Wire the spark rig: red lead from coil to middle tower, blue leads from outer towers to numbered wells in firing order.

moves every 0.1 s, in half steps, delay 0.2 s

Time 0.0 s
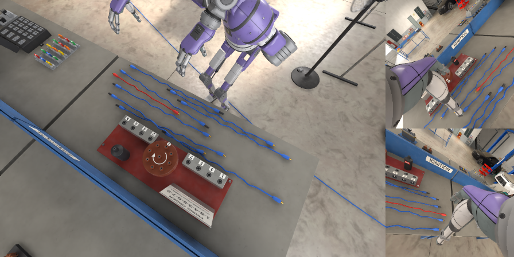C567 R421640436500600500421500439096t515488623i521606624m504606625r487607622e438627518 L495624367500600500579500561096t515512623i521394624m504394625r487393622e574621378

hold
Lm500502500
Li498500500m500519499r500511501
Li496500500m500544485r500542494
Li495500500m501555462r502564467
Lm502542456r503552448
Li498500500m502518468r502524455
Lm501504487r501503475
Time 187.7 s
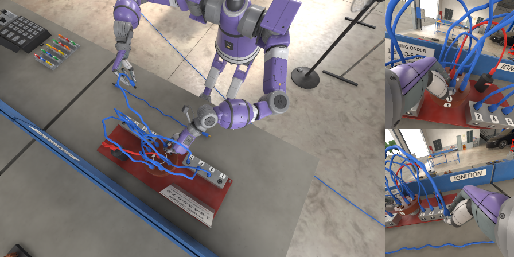C567 R423667378546571446424500435003t516534624i516559626m507545563r490543555e427636495 L467681305430570513519502598002t517464623i516440625m507455563r490457556e578659343

L499534502
L499534502t502466482i507534481
hold
hold
hold
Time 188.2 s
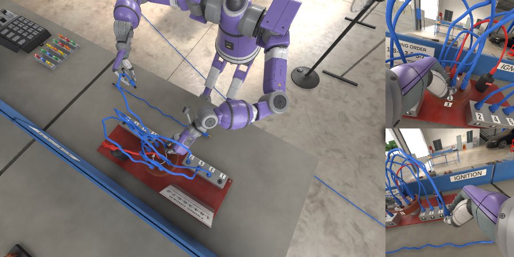C567 R423667378546571446424500435003t516534624i516559626m507545563r490543555e427636495 L467681305429569512519503598002t520464623i516440624m507455563r490457556e578660344

L500522500t500474488i505527488
L500512500t500491497i502510497
L498504499t500501500i500499500
L498496499t500501500
L497486500t500501500i500499500e496484495
L496478499501500498500
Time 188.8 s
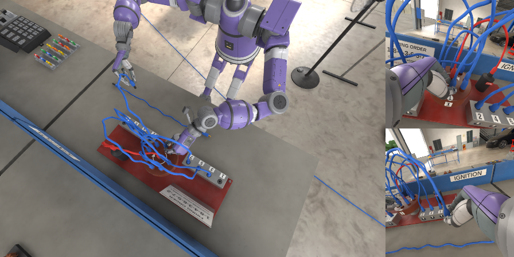C567 R423667378546571446424500435003t516534624i516559626m507545563r490543555e427636495 L467681305430570513519502598005t520466624i516439625m507455563r490457556e578660343

L496476499
L494478501t500498499
L497488500501500498500
L499496502t499501500i499500500m500501502r500501502
Lt497503501m500501505r500501505
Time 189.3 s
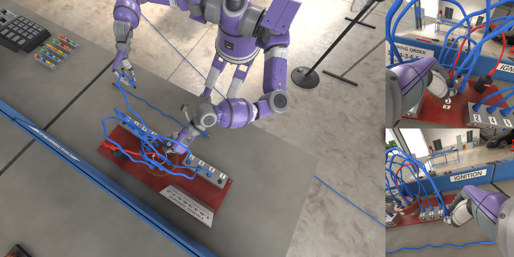C567 R423667378546571446424500435003t516534624i516559626m507545563r490543555e427636495 L466676305431571513519501598005t520466623i516438625m507455563r490457556e577656342

Li499499500m500500504r500501505
Lt496501501i499501501m500501510r500502508
L500500497t497497501i500503501
L501500496i500504500
Lt500495500i501507500
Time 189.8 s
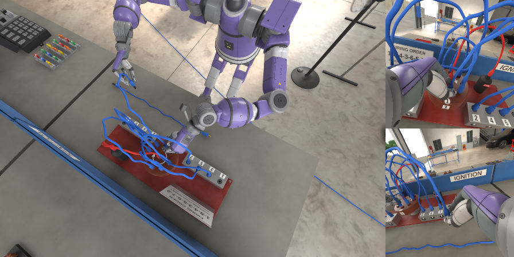C567 R423667378546571446424500435003t516534624i516559626m507545563r490543555e427636495 L466676305431571513519500598007t516469624i515437626m507457571r490459563e577656342

Lt500500499i501507500
L500506500t501490497i502509497m500500499
L500512503t502474490i504522489m500500497r500500498
L499520504t505460480i507533479r500500497
L500528503t504459478i506537477m500500497
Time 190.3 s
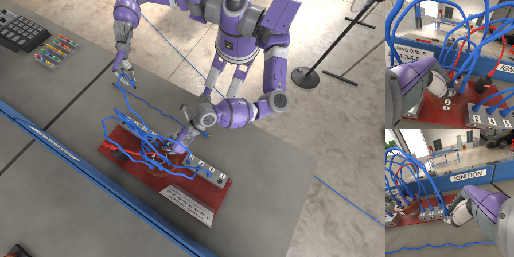C567 R423667378546571446424500435003t516534624i516559626m507545563r490543555e427636495 L466676305431571513519501598003t515467625i516443626m507457574r490460566e577656342

L500534500i504537477m500500497r500500497
L501542498t504461479m500500497r500500497
L503544500m500500497
L503544500504500495500m500500497r500499497
L500538500
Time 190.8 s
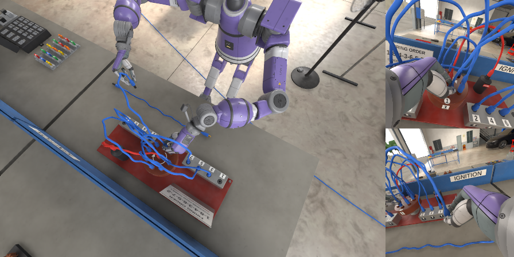C567 R423667378546571446424500435003t516534624i516559626m507545563r490543555e427636495 L466678305429570513519502598000t517464624i517442625m507457569r490459561e577658343

Lm500500497r500499497
hold
hold
L500524500502500494500t502471487i504528486r500499499
L500512500502500497500t501491497i501509497r500500501
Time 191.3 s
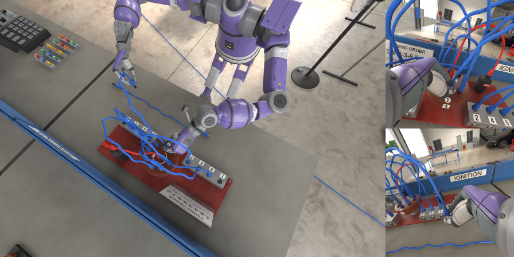C567 R423667378546571446424500435003t516534624i516559626m507545562r490543555e427636495 L467678305429569513520502598000t517464624i517442625m507457565r490458557e577659343

L498502499501500498500t500501500i500499500m500500501
L498494499500498500500t500501500i500499500
L500492500t500501500i499498500
L503492500499500502500t501501500i500498500
L521492498t500506500i499494500m500500502r500501501e525490496
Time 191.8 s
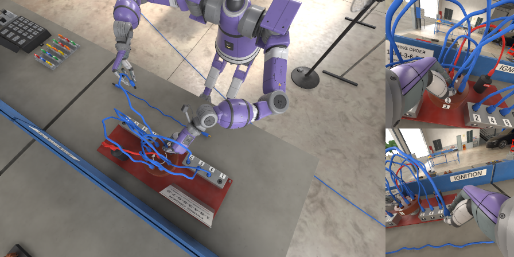C567 R423667378546571446424500435003t516534624i516559626m507545563r490543555e427636495 L467677305429569513519502598004t517467624i517440626m507457566r490458558e577658343

L546488502t499506500r500501504
L576482515m500500506r500501506
L594482535t499501500i499499500r500501506
L593482562t499500500m500500505
L577482585r500500502e586490515
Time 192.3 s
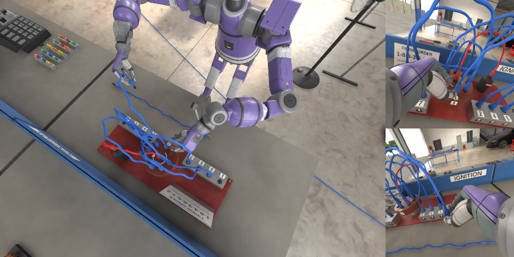C567 R423667378546571446424500435003t516534624i516559626m507545563r490543555e427636495 L480674308429569512519503598012t516473624i516434626m507457571r490460564e592657343

L535482601501502498500m499500502
L497480610502504497500
L461480616504506495500
L445482607504506495500
L457490571
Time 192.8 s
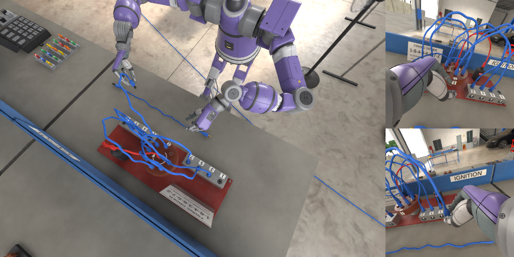C567 R423667378546571446424500435003t516534624i516559626m507545563r490543555e427636495 L487669332430570514521501598012t515472624i516434626m506457574r490460566e599657344

hold
L499500502
L501500498500502500500
L500500500
Le504492498
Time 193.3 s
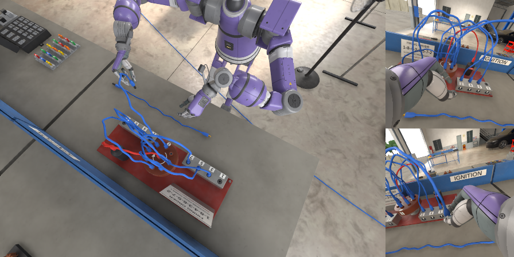C567 R423667378546571446424500435003t516534624i516559626m507545563r490543555e427636495 L482667342431571516523500597012t515472624i516434626m506457574r490460566e591658343

hold
hold
hold
B500502500
B500504500
B500506500
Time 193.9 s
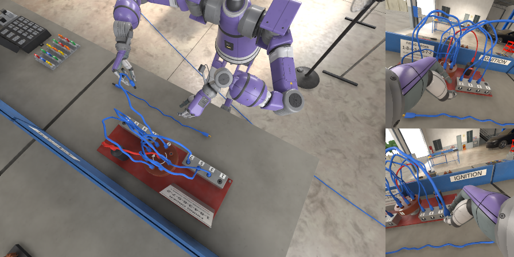C567 R423667378546571446424500435003t516534624i516559626m507545563r490543555e427636495 L482667342431571516523500597012t515472624i516434626m506457574r490460566e592657343

B500508500
B500511500
B500514500
B500517500
B499519500
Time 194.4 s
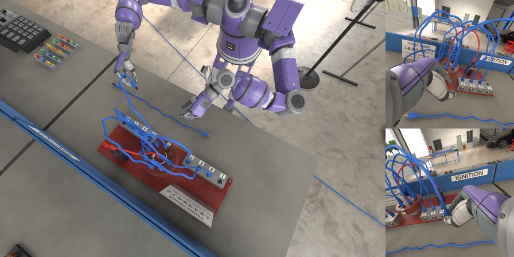C567 R426667376546571446424500435003t516534624i516559626m507545562r490543555e431636492 L485667340431571516523500597012t515472624i516434626m506457574r490460566e596657340

B499521500
B500522500
B500525500
B500527500
B499530500
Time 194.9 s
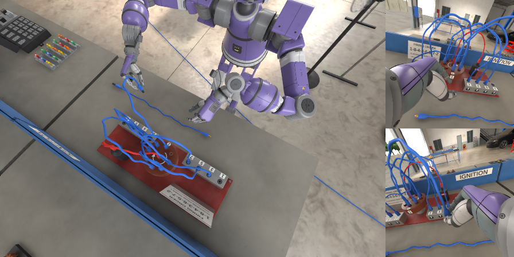C567 R435667371546571446424500435003t516534624i516559626m507545562r490543555e441636487 L495667334431571516523500597012t515472624i516434626m506457574r490460566e605657335

B499531500
B499533500
B500534500
B500536500
B500537500
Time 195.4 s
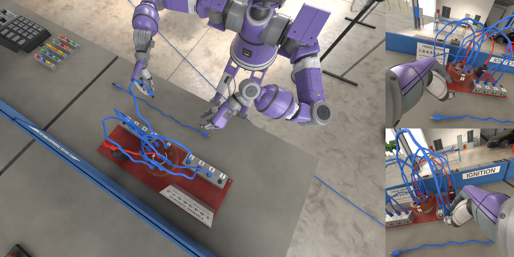C567 R449667363546571446424500435003t516534624i516559626m507545562r490543555e455636479 L508667327431571516523500597012t515472624i516434626m506457574r490460566e619657327

B499539500
B499539500
B499541500
B499542500
B499542500
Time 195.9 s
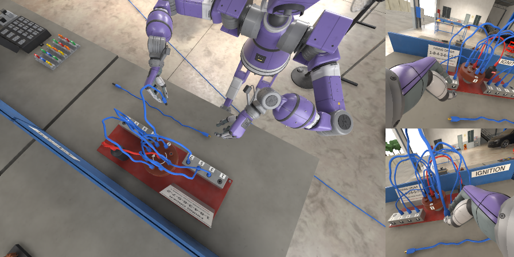C567 R466667353546571446424500435003t516534624i516559626m507545562r490543555e472636469 L525667317431571516523500597012t515472624i516434626m506457574r490460566e636657317

B500543500
B500543500
B499543500
B499543500
B499542500
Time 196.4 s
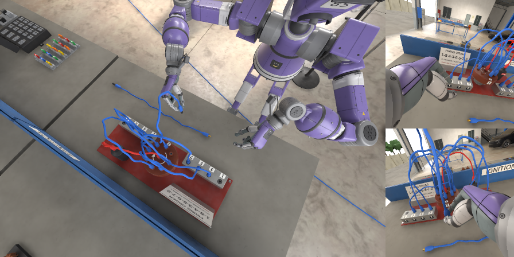C567 R484667342546571446424500435003t516534624i516559626m507545562r490543555e491636458 L544667305431571516523500597012t515472624i516434626m506457574r490460566e655657305

B499542500
B499542500
B500542500
B500541500
B499540500
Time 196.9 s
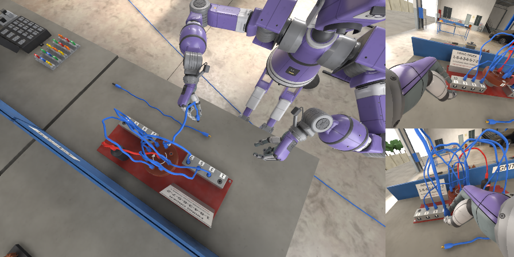C567 R503667331546571446424500435003t516534624i516559626m507545562r490543555e509636447 L562667295431571516523500597012t515472624i516434626m506457574r490460566e674657295

B499539500
B499537500
B500536500
B500534500
B500533500
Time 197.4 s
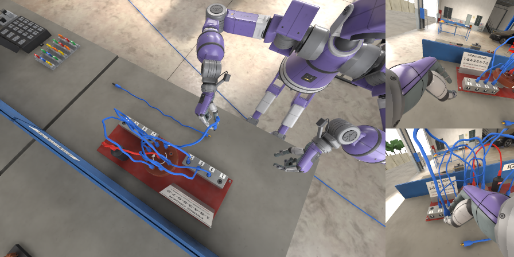C567 R521667321546571446424500435003t516534624i516559626m507545562r490543555e526636437 L580667285431571516523500597012t515472624i516434626m506457574r490460566e691657285

B499531500
B499529500
B499527500
B500525500
B500523500
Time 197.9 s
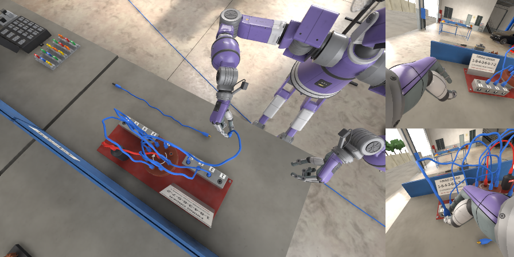C567 R534667313546571446424500435003t516534624i516559626m507545562r490543555e540636429 L594667276431571516523500597012t515472624i516434626m506457574r490460566e704657277

B500522500
B500519500
B500516500
B499513500
B499511500
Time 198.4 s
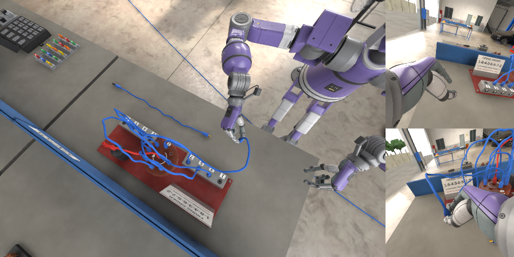C567 R544667307545571446424500435003t516534624i516559626m507545562r490543555e549636424 L603667271431571516523500597012t515472624i516434626m506457574r490460566e713657271

B500509500
B500506500
B500504500
hold
hold
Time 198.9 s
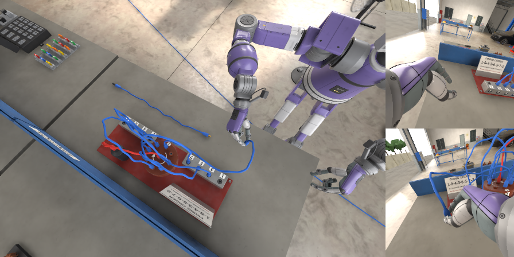C567 R548667305545571446424500435003t516534624i516559626m507545562r490543555e552636422 L607667268431571516523500597012t515472624i516434626m506457574r490460566e717657269

hold
R498512496502522501500
R497524490500546503500
R496528485499560504500
R493526482496564505500
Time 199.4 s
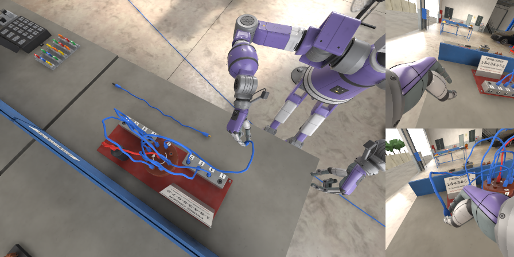C567 R548669304540572443418500443003t516534624i516559626m507545562r490543555e552637421 L607667268431571516523500597012t515472624i516434626m506457574r490460566e717657269

R493528480496568505500
R493530480498570506500
R496530479499568504500
R496530479499568504500e502560384
R494532478499568504500e511554378
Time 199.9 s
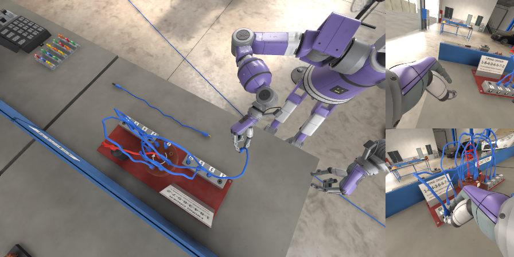C567 R544676299499571430400495496003t515534624i516559626m507545562r490543555e549649403 L607667268431571516523500597012t515472624i516434626m506457574r490460566e717657269

R494532478499570504500
R492530474499560504500 L492508487500496500500
R488528469502548504500 L483518472500492500500
R480524460502532501500 L472530457500488500500
R475520454502518501500 L465536446500484500500
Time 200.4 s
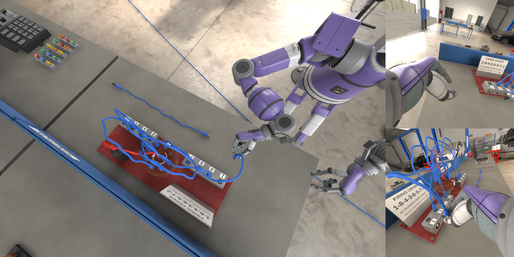C567 R541683294460569440413493549003t515534624i516559626m507545562r490543555e554661376 L606668267431571515521500598012t515472624i516434626m506457574r490460566e715658269

R465512446e516496455 L471530456500486500500
R460508440500502500500e513490455 L482518474500490500500
R455504437e515488454 L494506491
R455506437e519492454 L500504497
R464506448e518492463
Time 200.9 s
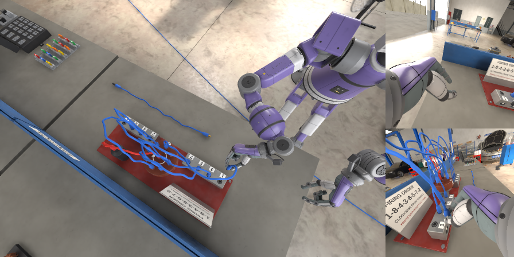C567 R532687281453570446420492559003t515534624i516559626m507545562r490543555e559661362 L600675257430571508511500599012t515472624i516434626m506457574r490460566e709661270

R477510468 L500500500
R488510483
R496504495
hold
hold
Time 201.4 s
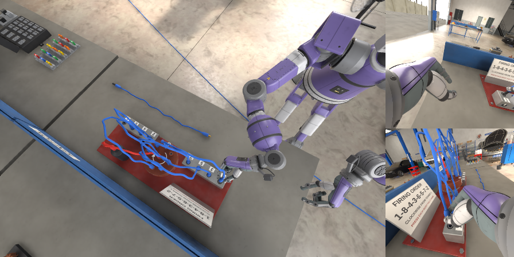C567 R525689271453570446420492559003t515534624i516559626m507545562r490543555e562660356 L600675257430571508511500599012t515472624i516434626m506457574r490460566e709661270

hold
hold
hold
R498506499500500497500
R498514499501500496500
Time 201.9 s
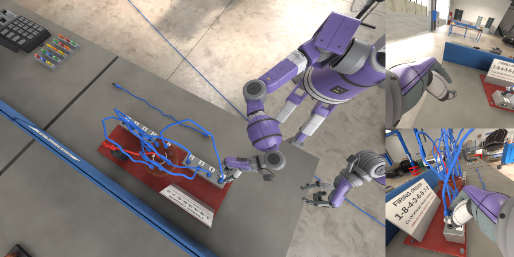C567 R525689271453570446420492559003t515534624i516559626m507545562r490543555e562660356 L600675257430571508511500599012t515472624i516434626m506457574r490460566e709661270

R500518500501500496500
R502516501
R500512500
hold
hold
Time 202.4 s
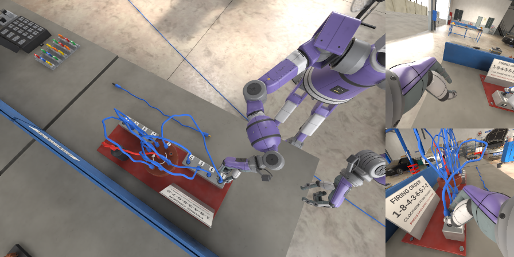C567 R526693271455571446420494559003t516534624i516559626m507545562r490543555e562662356 L600675257430571508511500599012t515472624i516434626m506457574r490460566e709661270

hold
R500510500
R500518500t504534484i507465480
R500526500t505536482i508463478
R500532500t504537481i508463478
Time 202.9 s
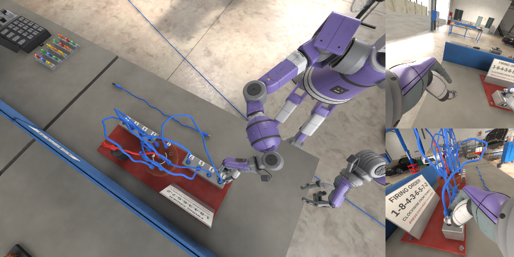C567 R525693271455571446420494559003t516534624i516559626m507545562r490543555e563662356 L600675257430571508511500599012t515472624i516434626m506457574r490460566e709661270

R500538500
R500536500
R498538499
R500536497
hold
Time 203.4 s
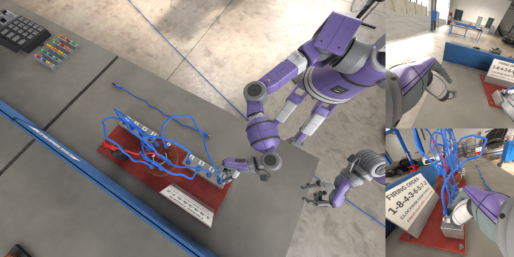C567 R526696272454569445420494559002t520534624i516558625m507545562r490543555e564664357 L600675257430571508511500599012t515472624i516434626m506457574r490460566e709661270

hold
R497532498
hold
R497530498t499529487i505472486
R497522498t499510497i501490497
R498512499t500499500i500501500
R497502498t499499500e497492498
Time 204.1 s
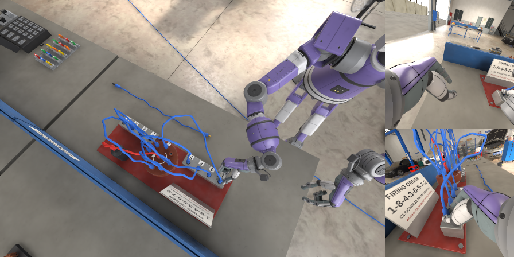C567 R526697272454569445420494559002t521534624i517558625m507545562r490543555e564664357 L600675257430571508511500599012t515472624i516434626m506457574r490460566e709661270

R498490499t499498500i500501500e495486496
R498478499498500496500t499498500i500502500
R501474498496500495500t500498500i500503500
R500476497495500494500
R501476496495500494500
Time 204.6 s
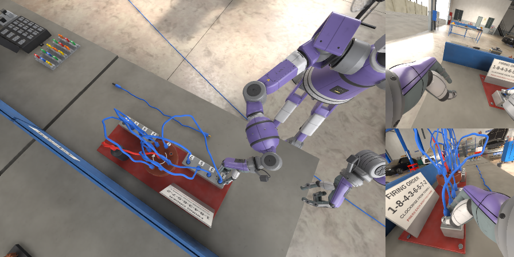C567 R525695271456571445419495559007t521531625i516561626m507545562r490543555e562662357 L600675257430571508511500599012t515472624i516434626m506457574r490460566e709661270

R500484497
Rt497499500i499500500m500499505r500498504
Rt496500500m500498507r500499505
Rt495500500m500499504r500499505
Rt496503500i500497500m499500508r500498507
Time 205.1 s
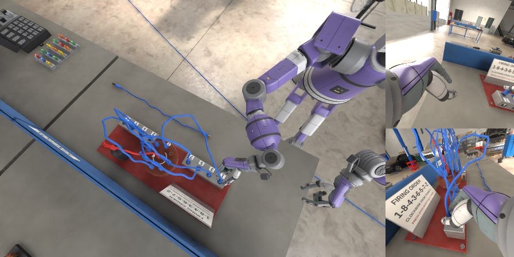C567 R526691271458571443419500559009t519529625i515563626m507544565r490542557e562661357 L600675257430571508511500599012t515472624i516434626m506457574r490460566e709661270

Rt498506500i501495500r500498506
R498502499i501494500
Rt500506500i500499500
Rt500503500
R500506500t501513495i502486495m500500499r500500499
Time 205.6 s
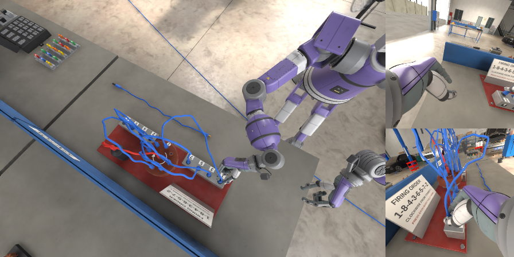C567 R525691271458571443419500559002t515534625i516560626m506543574r490540566e562661357 L600675257430571508511500599012t515472624i516434626m506457574r490460566e709661270

R498514499t502524489i505472488m500500497r500500497
R498522499t504534481i508463479
R500528500t504537479i508462477m500500497r500500497
R500536500t504538479i508462477m500500497r500500497
R500544500m500500497
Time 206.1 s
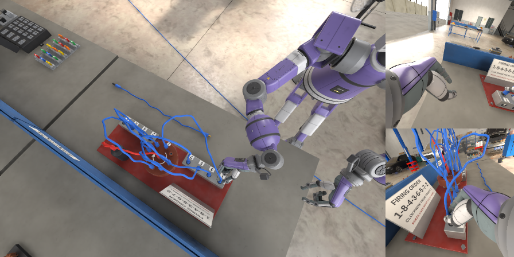C567 R525691271457570443419500559000t517537624i516558625m506544572r490540563e562661357 L600675257430571508511500599012t515472624i516434626m506457574r490460566e709661270

R500544500m500500497r500500497
R498540499
Rm500500497r500501497
hold
Rm500500497r500501498
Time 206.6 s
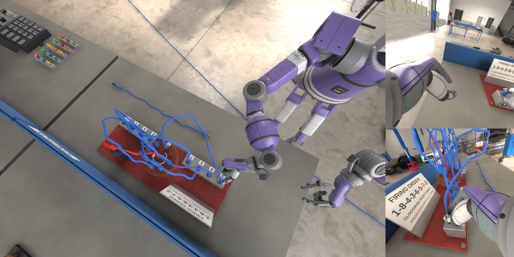C567 R525694271457569442419499559000t518538623i517558625m506544568r490540559e563663357 L600675257430571508511500599012t515472624i516434626m506457574r490460566e709661270

hold
R500526500t503537480m500500498r500501499
R500518500502500497500t501527487i505471485m500500501r500500501
R498508499501500498500t499507497i501491496m500498504r500499505
R498500499t497492501i498506500m500500508r500499508
R498494499500500500500t497490501i498509501m500500505r500499508
R500494500t497490501i498509501m500500503
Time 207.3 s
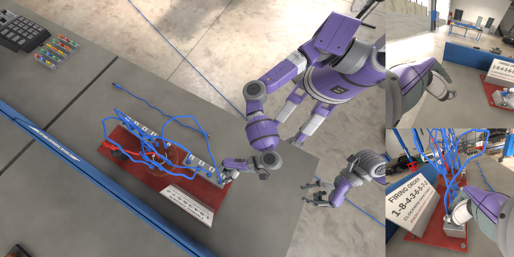C567 R525694271457569442419499559000t518536624i517558625m506543567r490541560e563663357 L600675257430571508511500599012t515472624i516434626m506457574r490460566e709661270

R503494502t499495500i499505500m500500502
R512492517t500499500i500501500m500500502e489494514
R524488535t500501500m500500502e481496528
R542484561i500499500m500501502e477502548
R556484579e476506559
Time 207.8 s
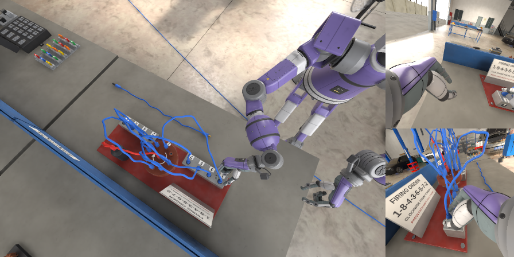C567 R527692273457569442419499559013t515527624i515567626m506543573r490540566e561662360 L600675257430571508511500599012t515472624i516434626m506457574r490460566e709661270

R560478590504498501500e475502564 L504502498500500497500
R551482585510492503500e477496558 L512508497499502492500
R529492562528480506500 L532514487494504475500
R505508536548468509500 L552524481488508459500e518462489
R493516520559460511500 L565530476485510449500e520456487
